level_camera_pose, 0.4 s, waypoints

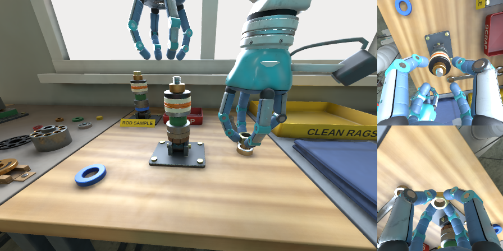R 96 109 202, -1 100 0, -100 -1 4, 19, tips 0 -17 122, 16 0 123, 0 16 123, -16 0 123. L -48 -20 299, -1 100 0, -49 0 87, 53, tips 0 33 123, 33 0 123, 0 -33 123, -33 0 123. Base. Camera 211, 0 41 91, 100 0 0
R524527301499600500400499504019t500500500i500500500m500500500r500500500 L488495325499600500451500587053t500500500i500500500m500500500r500500500 B500500500

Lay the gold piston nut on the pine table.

R524547301500600500400500504005t500521487i471500480m499470479r531500478 L495506323500600499451501587053
